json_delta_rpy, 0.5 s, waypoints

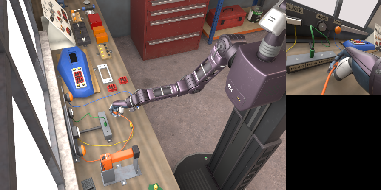R 551 -303 875, 43 18 -88, 66 -73 17, 0, tips 19 36 90, 16 42 91, 6 38 52, -9 37 47, -18 35 42. Base. Camera 728 550 2039, -24 -61 -75, -94 33 3

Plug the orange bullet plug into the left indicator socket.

{"arm": {"position": {"x": -13.5, "y": -5.7, "z": -7.8}, "rotation": {"roll": -9.5, "pitch": 9.9, "yaw": 6.3}, "thumb": {"thumb_x": -1.0, "thumb_y": 18.2, "thumb_z": -12.8}, "index": {"index_x": 4.1, "index_y": -17.9, "index_z": -14.8}, "middle": {"middle_x": 0.1, "middle_y": -0.2, "middle_z": 0.5}, "ring": {"ring_x": -0.1, "ring_y": -0.3, "ring_z": 0.4}, "little": {"little_x": 0.4, "little_y": 0.0, "little_z": 0.0}}, "base": {"forward": -0.1, "left": -0.2, "turn_left": 0.0}}
